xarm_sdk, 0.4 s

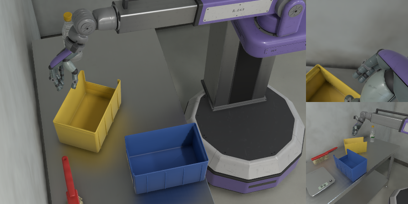R 208 -807 170, 49 8 -87, -31 -92 -25, 35, tips 15 23 121, 21 72 123, 4 73 123, -13 73 119, -28 74 108. Camera 1300 -773 1450, -59 14 -79, 23 97 0
arm.set_servo_cartesian([207.8, -806.9, 169.8, -163.7, -24.9, -25.7])
arm.set_gripper_position(319)
arm.move_thumb(15.2, 22.6, 121.4)
arm.move_index(20.6, 72.4, 122.8)
arm.move_middle(4.3, 72.5, 123.3)
arm.move_ring(-12.8, 72.8, 119.0)
arm.move_little(-27.7, 74.4, 107.7)

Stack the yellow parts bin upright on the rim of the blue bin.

arm.set_servo_cartesian([208.3, -806.2, 125.6, -163.7, -24.9, -25.7])
arm.set_gripper_position(199)
arm.move_thumb(15.2, 30.7, 122.4)
arm.move_index(20.6, 64.3, 122.8)
arm.move_middle(4.3, 66.5, 122.3)
arm.move_ring(-12.8, 68.8, 119.0)
arm.move_little(-27.7, 70.4, 107.7)
